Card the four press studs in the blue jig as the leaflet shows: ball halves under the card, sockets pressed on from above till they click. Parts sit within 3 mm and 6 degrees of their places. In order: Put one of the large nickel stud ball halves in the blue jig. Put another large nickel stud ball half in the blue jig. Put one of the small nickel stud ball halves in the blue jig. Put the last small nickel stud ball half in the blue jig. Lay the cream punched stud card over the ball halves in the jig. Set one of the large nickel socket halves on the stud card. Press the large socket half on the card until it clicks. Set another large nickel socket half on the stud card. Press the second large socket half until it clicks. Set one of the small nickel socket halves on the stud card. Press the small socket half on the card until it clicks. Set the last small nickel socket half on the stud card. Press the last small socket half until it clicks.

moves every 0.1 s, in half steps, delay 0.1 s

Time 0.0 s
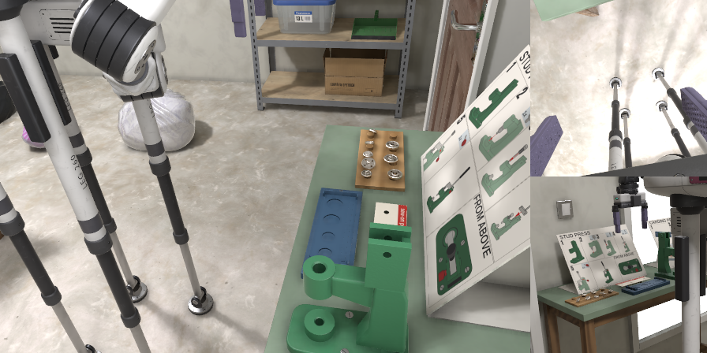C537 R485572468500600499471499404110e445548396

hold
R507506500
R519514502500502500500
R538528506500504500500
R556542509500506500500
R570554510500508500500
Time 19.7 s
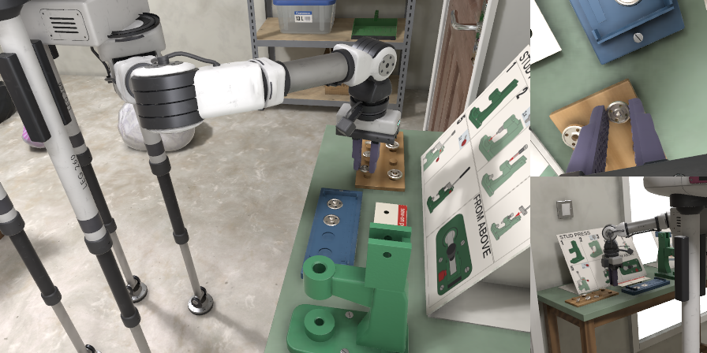C537 R537637434500600500409500542020e458568391

R447496405500488500500
R445500403500488500500
R447502405499488502500
R447504407499488502500
R452510414500488500500
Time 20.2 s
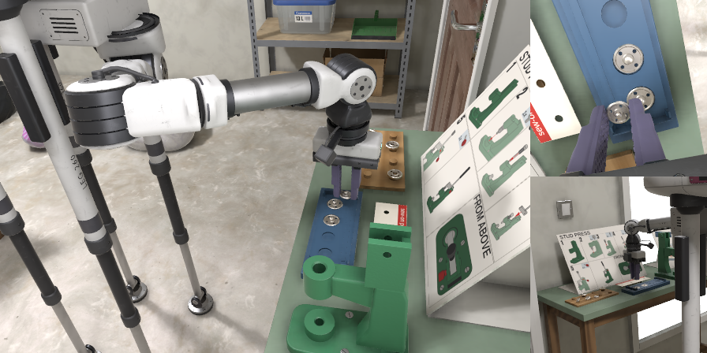C537 R523635410500600500405500532020e437570385

R460518427500490500500
R473524452499492502500
R487526478
R496518495
hold
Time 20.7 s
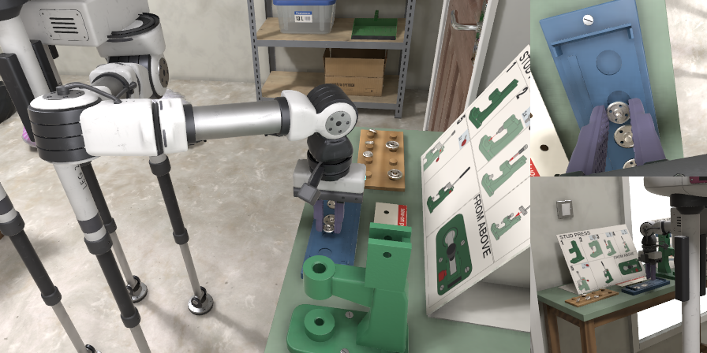C537 R515639395500600500403500524020e426573383

hold
hold
hold
R500508500
R500516500
R500518500
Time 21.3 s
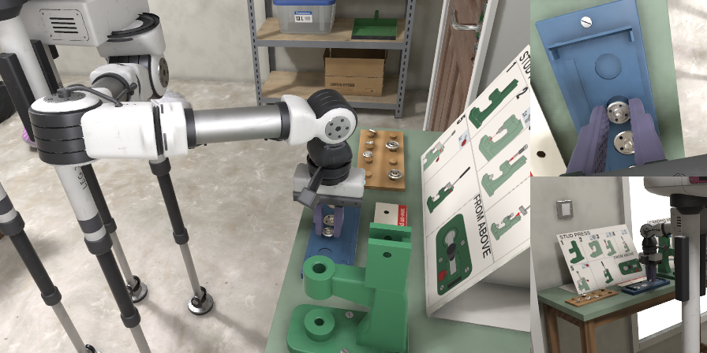C537 R515641395500600500403500524020e426574383

R500512500
hold
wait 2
R500500500500500500510
R500500500500500500508
hold
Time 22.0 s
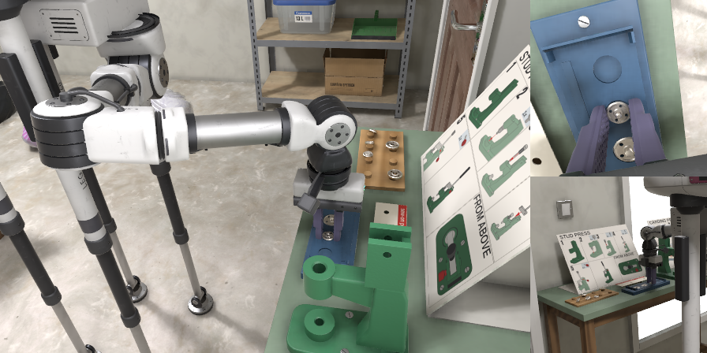C537 R515643395500600500403500524020e426575383

hold
hold
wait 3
R502484501
R504468508500500500503
R515458534500506500500
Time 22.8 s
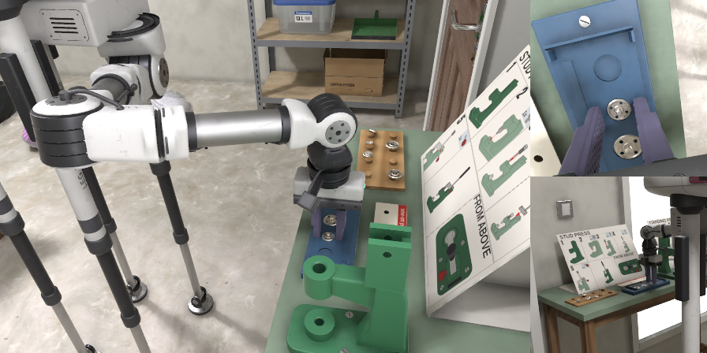C537 R515641395500600500403500524028e426575383

R526462565501512498500
R538476589500516500500
R543490603500518500500
R546498608500518500500e577478518
R546500608500518500500
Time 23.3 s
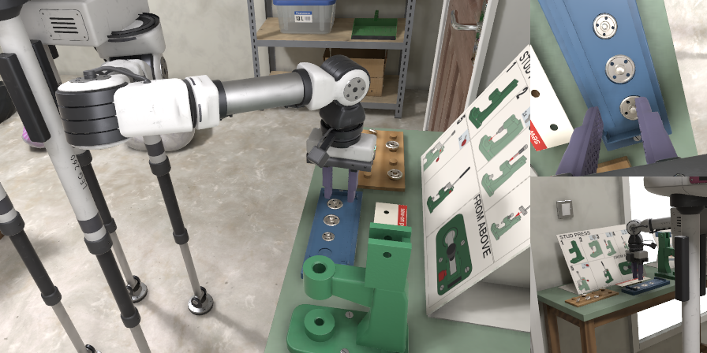C537 R523635414500600500407500535031e436569385

R545500607500518500500
R546500608501520498500
R545500609503520500500
R545500609502520501500
R545500607500518500500
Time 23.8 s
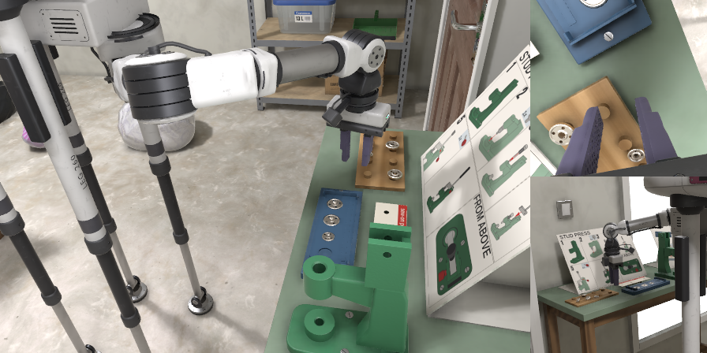C537 R535635442500600500414500551031e458565392

R545498607501518498500
R545498607501518498500
R545502607500518500500
R542508600500518500500
R536514585501516498500
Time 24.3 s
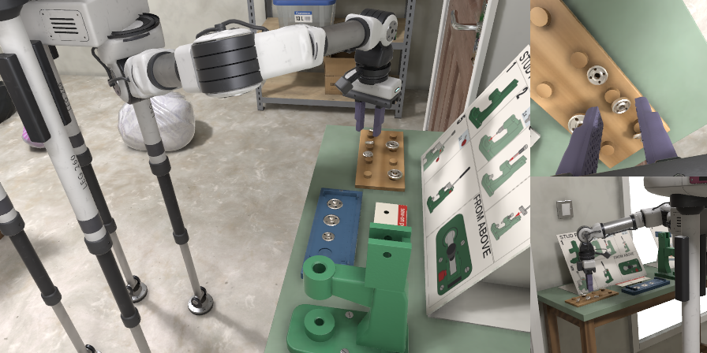C537 R546635469500600500423500564031e480564406

R523520555501512498500
R513524530
R504518511500502500500
hold
hold
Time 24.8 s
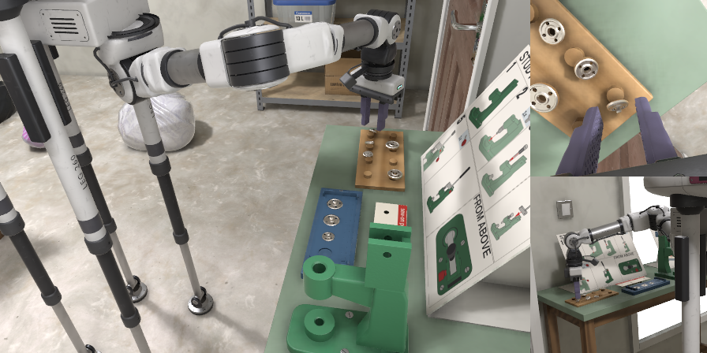C537 R551640480500600500428500569031e490566415

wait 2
R503510500500496500500
R503520500500492500500
R501520498
R500514500
hold
